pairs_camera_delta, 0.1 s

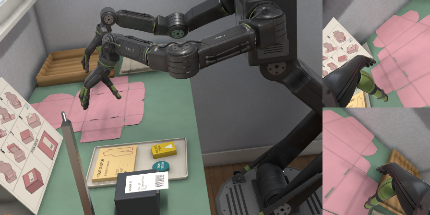R -265 -176 2024, 27 85 45, -96 25 12, 96, tips 15 -12 123, 21 106 124, 4 106 125, -13 107 122, -28 104 102. L -207 -26 1653, 25 86 44, 97 -22 -11, 96, tips 15 12 123, 21 -106 124, 4 -106 125, -13 -107 122, -28 -104 102. Base. Camera 1598, -14 -88 -46

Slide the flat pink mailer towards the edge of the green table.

R: thumb thumb_x=+0 thumb_y=+0 thumb_z=+0 index index_x=+0 index_y=+0 index_z=+0 middle middle_x=+0 middle_y=+0 middle_z=+0 ring ring_x=+0 ring_y=+0 ring_z=+0 little little_x=+0 little_y=+0 little_z=+0 | L: position x=-41 y=+30 z=+5 rotation rx=-0.3 ry=+0.3 rz=-0.4 thumb thumb_x=+0 thumb_y=+0 thumb_z=+0 | base forward=+0 left=+0 turn_left=+0.0
